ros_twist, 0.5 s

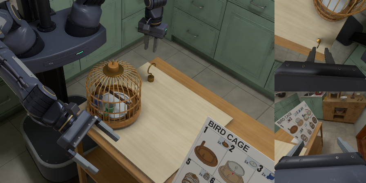R 828 -188 314, 75 43 -50, 50 -87 0, 110. L 410 281 208, 2 -5 -100, -87 -50 0, 28. Base. Camera 1328 -453 1115, -57 42 -71, 57 82 3

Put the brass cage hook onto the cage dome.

right_twist: {linear: {x: 0.000, y: 0.000, z: 0.000}, angular: {x: 0.00, y: 0.00, z: 0.00}}
right_gripper: {position: 0.110}
left_twist: {linear: {x: -0.006, y: 0.027, z: -0.112}, angular: {x: 0.07, y: 0.03, z: -0.44}}
left_gripper: {position: 0.028}
cmd_vel: {linear: {x: 0.000, y: 0.000}, angular: {z: 0.000}}
